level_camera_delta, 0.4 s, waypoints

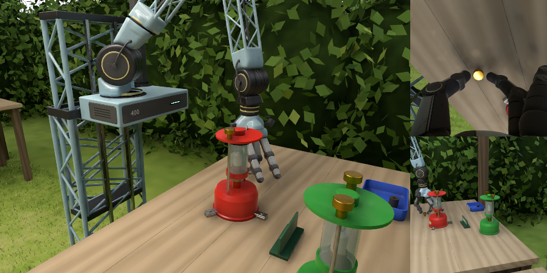R 140 387 889, 0 100 0, 41 0 -91, 34, tips 0 -30 176, 30 123 158, 0 28 178, -30 122 159. Camera 426, 0 31 95, 100 0 0

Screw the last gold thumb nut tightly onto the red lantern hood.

R500507500500500500489t500506500i500501499m500494500r500503498
